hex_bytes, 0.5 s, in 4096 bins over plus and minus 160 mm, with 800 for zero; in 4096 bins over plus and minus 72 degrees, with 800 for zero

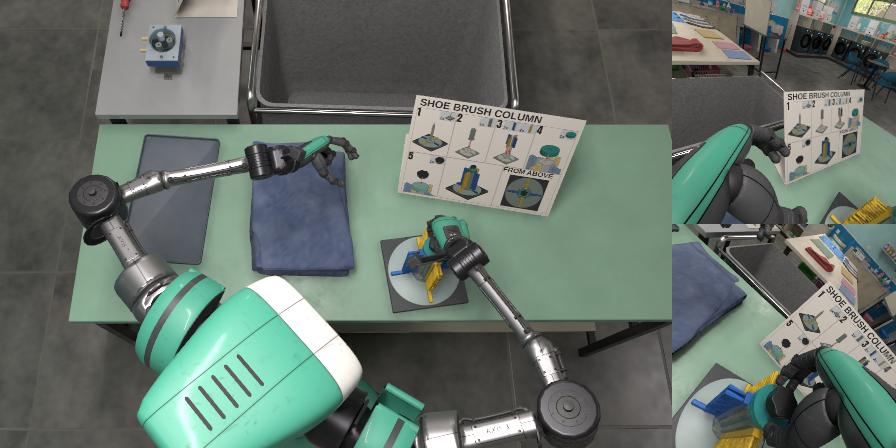R 245 1301 452, 1 100 0, -10 0 99, 44, tips 15 17 124, 24 76 126, 6 76 125, -10 40 66, -21 39 59. L 35 1239 617, 73 63 -27, -35 0 -94, 60, tips 15 -9 124, 24 -84 125, 6 -84 125, -10 -40 66, -22 -39 60. Base. Camera 1531, 1 93 36, 100 -1 0

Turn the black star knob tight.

7FA81B7F27FB7F43688BC8008008008008008008008008008008008008008008008008008008008008005DC800800800800800800800800800800800800800800800800800800
